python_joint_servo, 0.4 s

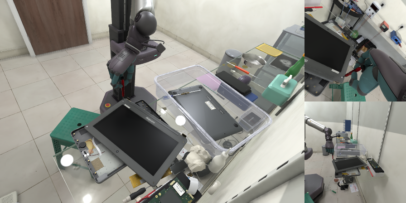R joints 40 23 5 85 -40 50 68, 471 -396 95, 2 -4 -100, 11 -99 4, 1, tips 18 34 107, 19 55 108, 7 45 63, -11 44 56, -22 42 51. Torso joints 523. Camera 878 -664 503, -48 53 -70, 65 75 12
arm.servo_j([0.693, 0.400, 0.083, 1.486, -0.697, 0.872, 1.193])
arm.gripper.move(0.001)
arm.move_thumb(0.018, 0.034, 0.107)
arm.move_index(0.019, 0.055, 0.108)
arm.move_middle(0.007, 0.045, 0.063)
arm.move_ring(-0.011, 0.044, 0.056)
arm.move_little(-0.022, 0.042, 0.051)
torso.move(0.523)

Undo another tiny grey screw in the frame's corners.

arm.servo_j([0.526, 0.621, -0.035, 1.155, -0.680, 1.447, 1.754])
arm.gripper.move(0.000)
arm.move_thumb(0.018, 0.040, 0.104)
arm.move_index(0.020, 0.050, 0.105)
